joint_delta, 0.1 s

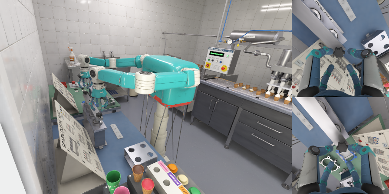R joints 63 50 -43 77 74 -103 110, 547 -328 314, 1 1 -100, 22 -97 0, 51, tips 0 -32 122, 33 0 123, 0 32 123, -33 0 123. L joints 88 27 -75 72 -89 88 -110, 518 65 312, 0 0 -100, -99 -14 0, 52, tips 0 33 123, 32 0 123, 0 -33 123, -32 0 123. Torso joints 554. Base. Camera 666 869 736, -46 -80 -39, -88 46 8

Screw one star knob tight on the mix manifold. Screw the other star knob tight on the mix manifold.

R524583451609593510569505t500499500i502500500m500503500r498500500 L526535520581527532556503t500501500i503500500m500498500r497500500 T499
